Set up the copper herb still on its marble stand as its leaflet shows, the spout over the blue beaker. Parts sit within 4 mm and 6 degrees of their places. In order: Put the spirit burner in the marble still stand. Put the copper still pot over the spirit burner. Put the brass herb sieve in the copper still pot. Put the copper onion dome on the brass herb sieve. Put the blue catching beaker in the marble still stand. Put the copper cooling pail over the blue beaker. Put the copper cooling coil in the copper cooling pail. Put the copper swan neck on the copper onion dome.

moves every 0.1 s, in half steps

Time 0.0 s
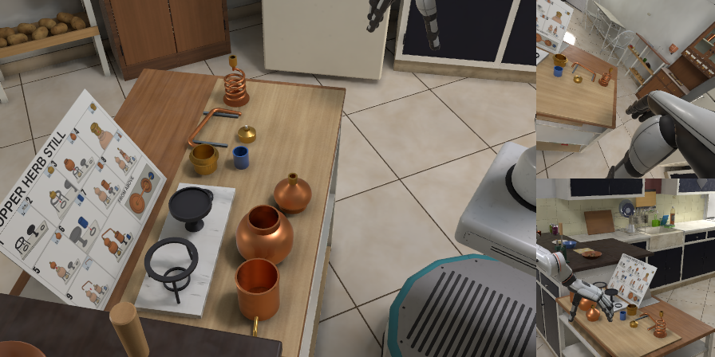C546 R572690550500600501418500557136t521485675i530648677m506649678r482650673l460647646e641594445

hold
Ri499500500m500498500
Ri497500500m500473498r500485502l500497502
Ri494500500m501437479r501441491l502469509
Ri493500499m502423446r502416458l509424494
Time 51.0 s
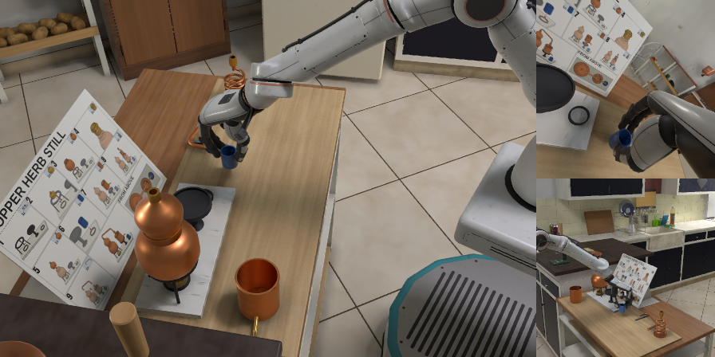C546 R462732493505599510411500546032t522539677i533593678m509593678r486558581l469559573e580616463

R451470422500466500500r499502498l500501499
R453484419499466502500
R457504424499470502500
R460514432497474503500
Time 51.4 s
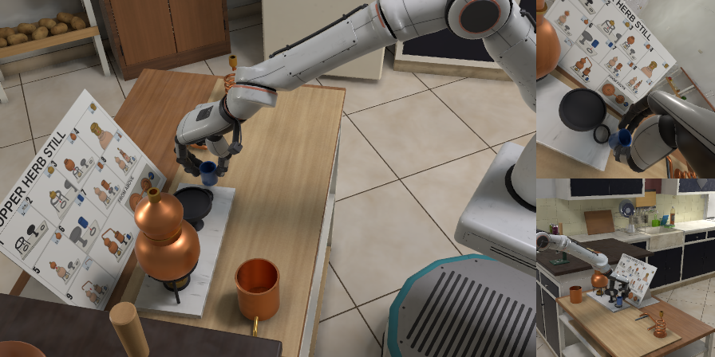C546 R452730477503599512403500524032t522539677i533593678m509593678r486560580l469560573e576618459

R473520454497484503500
R485516477497492503500
R496508492
hold
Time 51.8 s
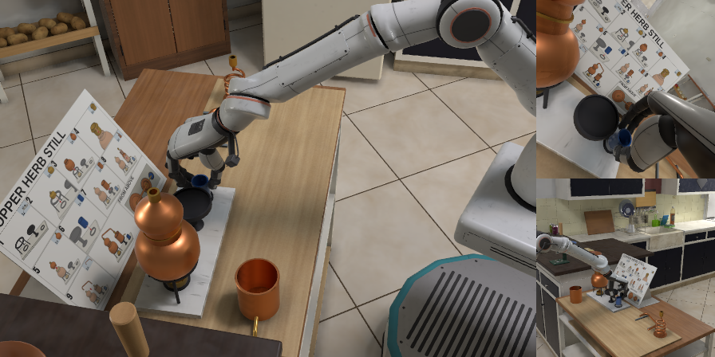C546 R449733472502599511402500519032t522539677i533593678m509593678r486560580l469560573e573622458

hold
hold
hold
R502500501497500500500
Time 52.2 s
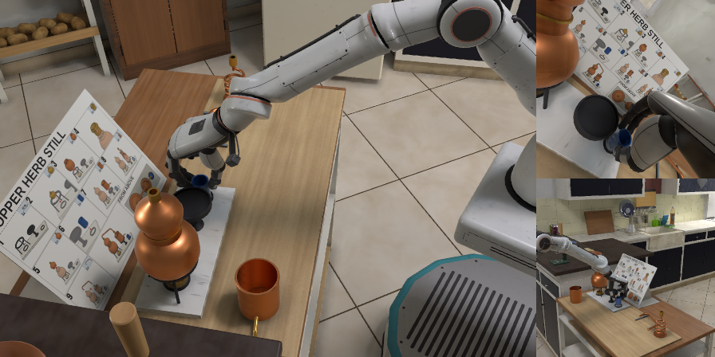C546 R449734472502599511402500519032t522539677i533593678m509593678r486560580l469560573e573622458

R502504501
R503508503497500500500
R503508503497500500500
R502506501
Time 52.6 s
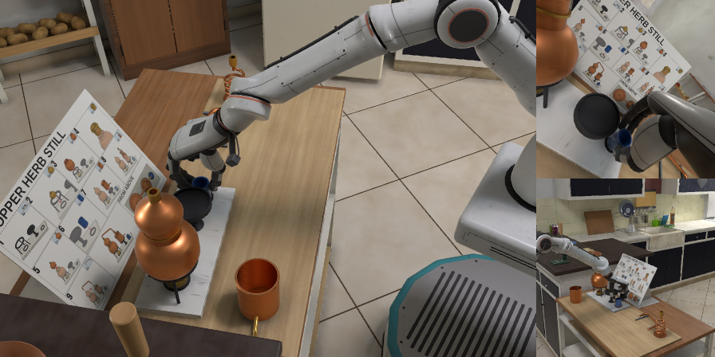C546 R449736472502600508402500519032t522539677i533593678m509593678r486560580l469560573e572622459

R503506500
R503504500
R503504500
R503502500
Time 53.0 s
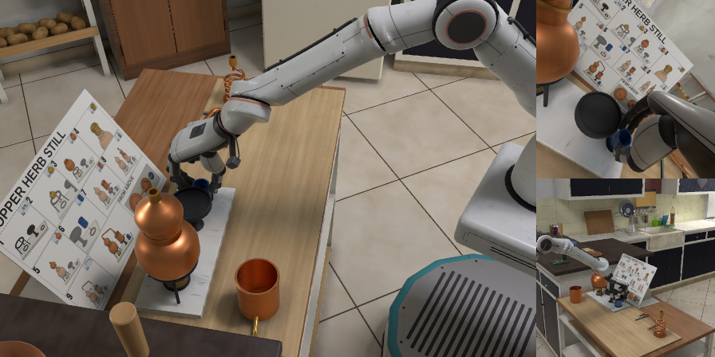C546 R449737472502600508402500519032t522539677i533593678m509593678r486560580l469560573e572623459

R503502500
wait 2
Rt500507498i500496499m500497499r500501500
Rt500502500i500499500m500499500
R503498500t500499500i500501500m500501500r500499500
R503494500t500499500i500502500m500501500r500499500
R503486500t500498500i500502500m500502500
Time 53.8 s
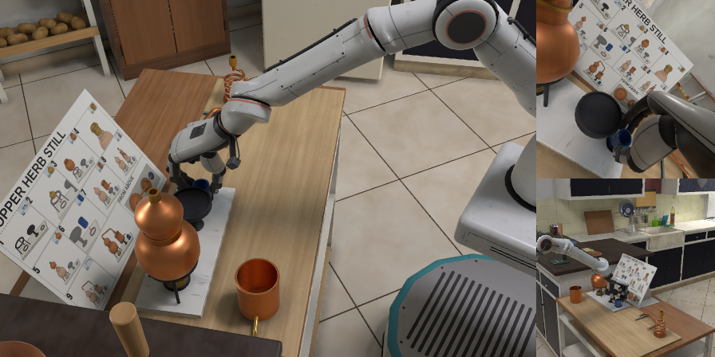C546 R449737472502600508402500519035t521537677i534594678m509595678r486559580l469560573e572623459

R503472500t500498500i500503500m500502500
R504448498500498500500t500495500i500506500m500506500r500500502l500499502
R509432495500494500500t500490500i500511500m500511500r500497504l500500504
R516430487500484500500t500486500i500515500m500515500r500498508l500498505
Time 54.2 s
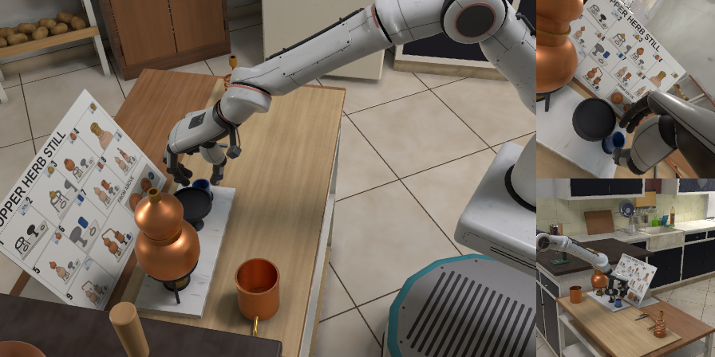C546 R449728471501600509401500517047t521532677i534601678m509601678r486558582l469559574e576619459

R522438480498474499500t500483500i500517500m500517500r500499506l501497508
R526442475497466497500t500482500i500517500m500517500r500500504
R529444472497464497500t500482500i500517500m500517500r500500503l501498504
R531450469497464497500r500500503l501500502
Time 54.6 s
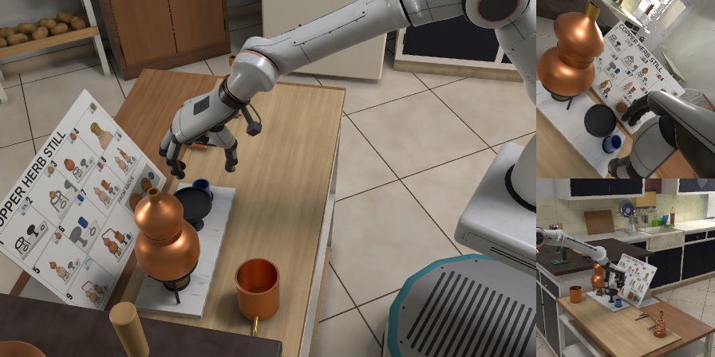C546 R454715466500600509400501494091t521510677i534623678m509623678r486557589l469556582e583613459

R533454467497464497500r500500503l501500502
R531460466495462496500r500500503
R530462465495462496500r500500503
R530468465495464496500l500500501
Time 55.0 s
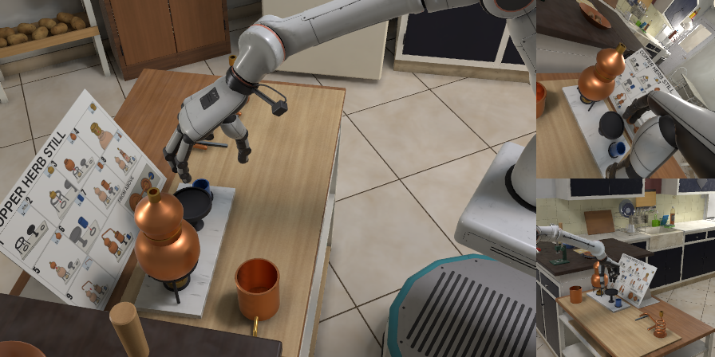C546 R460708459499600508405502470103t521504677i534629678m509629678r486557592l470556584e588609459

R529472462496464499500
R529474459496462499500
R529476459495462496500
R529482459497464495500
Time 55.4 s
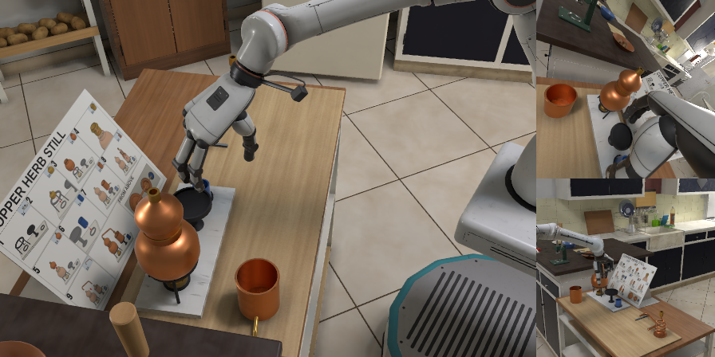C546 R466701450498600507419502442103t521504677i534629678m509629678r486557594l470556585e591607459

R529486456495464496500
R527490455497464497500
R525494455497462497500
R523498454495462496500
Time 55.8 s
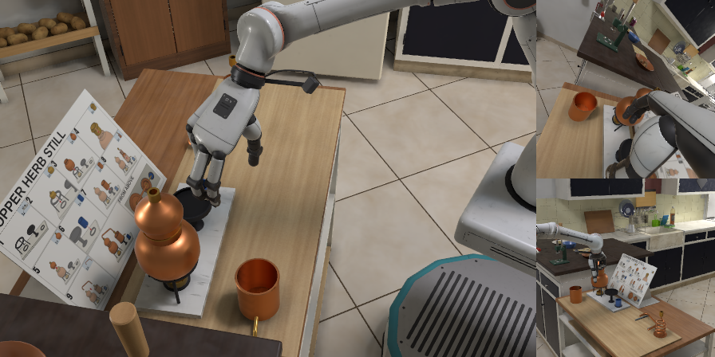C546 R472699440497600505438503422103t521504677i534629678m509629678r486557594l470556585e590608458

R523500454497464495500
R523502451498464496500
R520506451497462497500
R520512451497462497500
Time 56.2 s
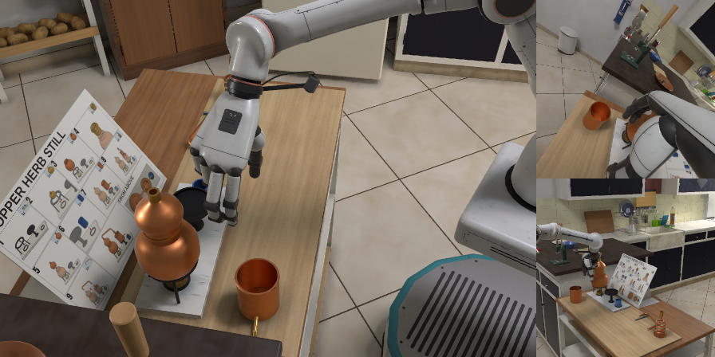C546 R476700429498600504462502407103t521504677i534629678m509629678r486557594l470556585e586611456

R518514450497464497500
R518516450498464496500
R516520450498464496500
R514524449497464497500
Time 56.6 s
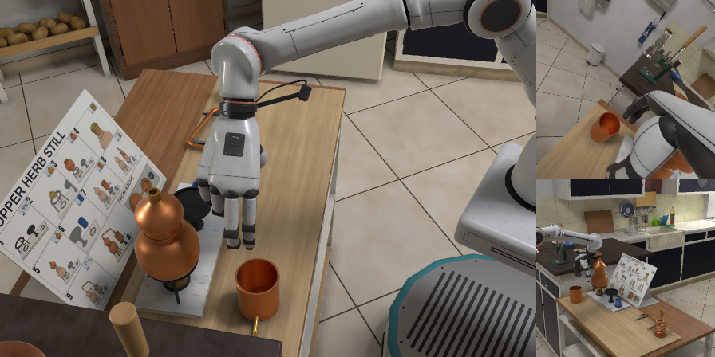C546 R479703419498600502489502401103t521504677i534629678m509629678r486557594l470556585e579615453

R515528448497462497500
R513532451498464499500
R511538449498464499500
R510544457498466496500
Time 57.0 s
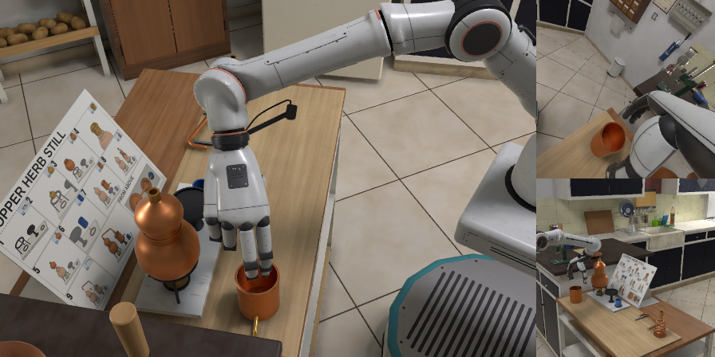C546 R481711407499600501517501402103t521504677i534629678m509629678r486557594l470556585e572623448

R508548465498470496500
R505540481498480499500
R504528493
R503514500500498500500
